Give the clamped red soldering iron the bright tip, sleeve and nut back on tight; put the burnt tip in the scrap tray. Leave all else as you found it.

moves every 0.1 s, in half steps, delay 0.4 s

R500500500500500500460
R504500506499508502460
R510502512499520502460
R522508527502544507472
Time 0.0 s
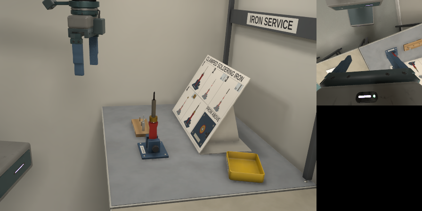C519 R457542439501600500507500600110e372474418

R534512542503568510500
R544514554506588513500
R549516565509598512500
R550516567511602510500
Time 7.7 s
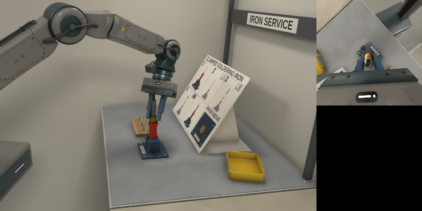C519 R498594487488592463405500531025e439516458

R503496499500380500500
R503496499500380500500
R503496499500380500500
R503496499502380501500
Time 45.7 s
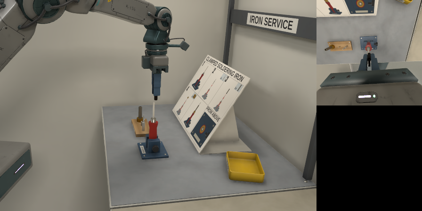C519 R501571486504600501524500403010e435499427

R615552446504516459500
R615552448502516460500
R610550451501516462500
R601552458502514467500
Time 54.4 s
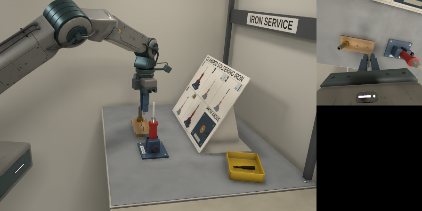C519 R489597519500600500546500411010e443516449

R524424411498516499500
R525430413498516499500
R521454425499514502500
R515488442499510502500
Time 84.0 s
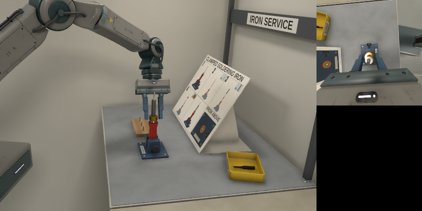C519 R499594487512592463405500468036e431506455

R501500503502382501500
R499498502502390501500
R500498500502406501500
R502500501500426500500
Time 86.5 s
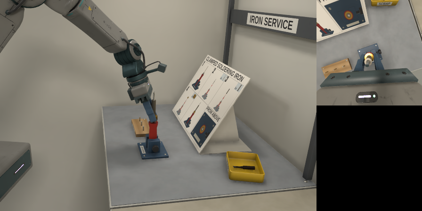C519 R499594487538592494485500401026e424493438

R497500497498622499500
R497500497498622499500
R498500499498620499500
R498500499498620499500
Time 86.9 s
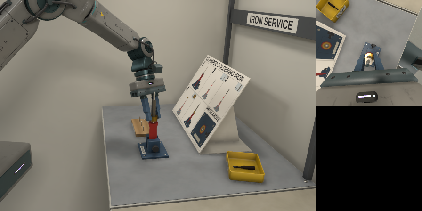C519 R499594487520592467415500447026e428502452

R498500499500620500500
R498500499500622500500
R500500500498622499500
R500498500497622501500
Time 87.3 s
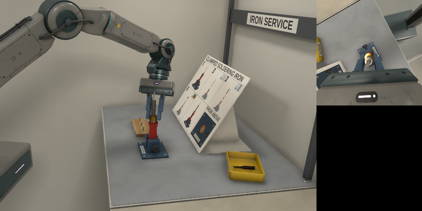C519 R498594486488592463405500530026e437515459

R500498500499620502500
R501498503499620502500
R501498503498622499500
R501498503497622501500
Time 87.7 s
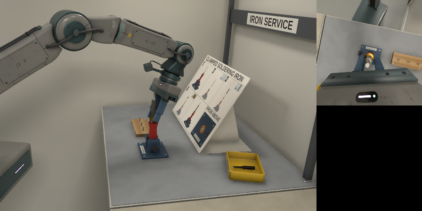C519 R498594487465592485461500592026e443520455

R502498501499622502500
R504498501499622502500
R504498501497620501500
R504500501497620501500
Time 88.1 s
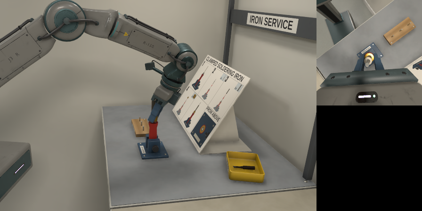C519 R498594487465592517544500590026e440512448

R504500501497620501500e427454524
R503500499498620499500
R503500499498618499500
R503500499500608500500
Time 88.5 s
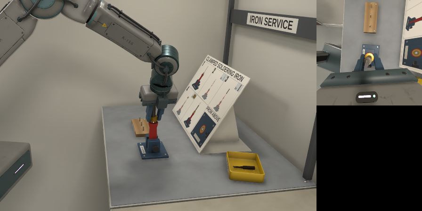C519 R499594487490592538597500525026e429500445

R503500499500594500500
R501500498500574500500
R501500498500552500500
R500500500500528500500
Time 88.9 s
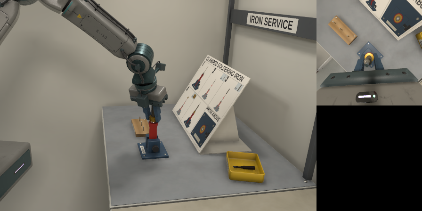C519 R499594487522592532582500443026e415492451

hold
hold
hold
R500500500500500500511
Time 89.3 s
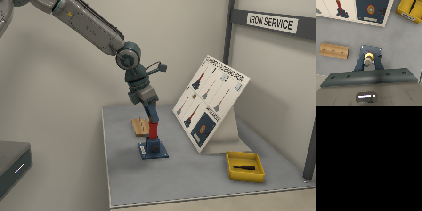C519 R499594487536592516541500409026e405493463

hold
hold
hold
R500500500499490502500
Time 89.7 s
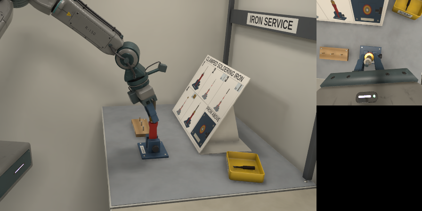C519 R499594487537592514536500407026e405494464

R500498500500474500500
R500498500500450500500
R498498499502428501500
R498498499502408501500
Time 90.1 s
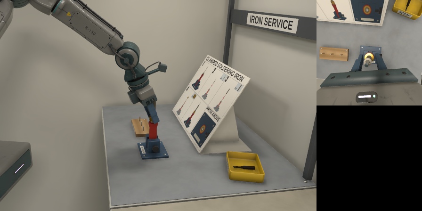C519 R499594487536592514537500407037e405494464

R500498500502392501500e561508444
R497498501503382499500
R497500501503380499500
R498500499502380501500
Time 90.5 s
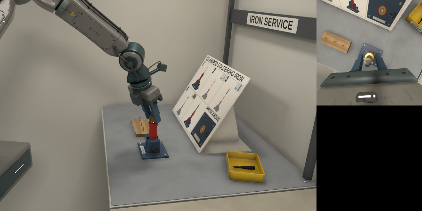C519 R499594487527592527570500428037e410492456

R498498499502378501500
R498500499502378501500
R499500497503380499500
R497502497502380501500
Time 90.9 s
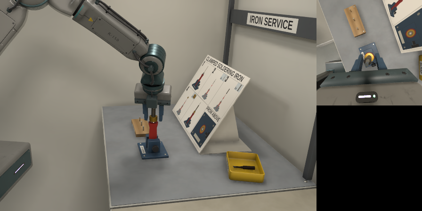C519 R499594487499592539600500503037e423495446

R497500497500380500500
R499500497500380500500
R498500499502380501500
R498502499502380501500
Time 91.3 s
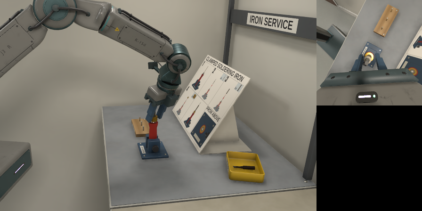C519 R499594487470592525563500578037e437507445

R501502498501380498500
R499500497501380498500
R500498500500380500500
R501500498500380500500
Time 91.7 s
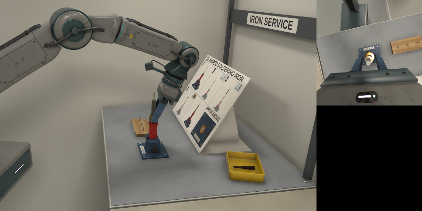C519 R498594487462592493482500598037e444519451

R503500499500380500500
R500498500502380501500
R502500501502380501500e451434478
R503500499501380498500
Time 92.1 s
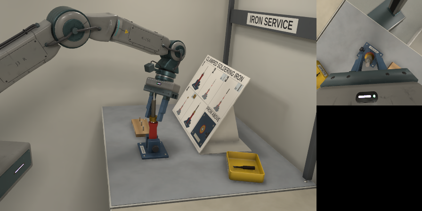C519 R498594487480592466414500551037e441519457

R500500500501380498500
R500498500500380500500
R502498501502380501500
R501500503502380501500
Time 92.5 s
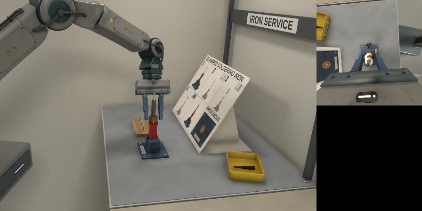C519 R499594487512592463405500468037e432507455

R501500503502380501500
R501500503500386500500
R502498501500398500500
R500498500502416501500
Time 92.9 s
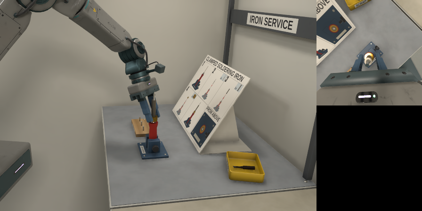C519 R499594487536592486463500407037e425495444

R500498500502436501500
R500500500502458501500
hold
hold
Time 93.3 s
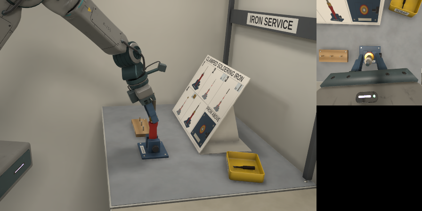C519 R499594487536592514538499407037e426492428

R500500500500500500500
R500500500
R500500500500500500463
hold
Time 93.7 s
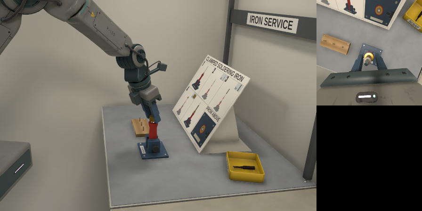C519 R499594487531592523560500420037e430494418

hold
hold
R500500500500510500500
R500500500500526500500
R500502500500548500500
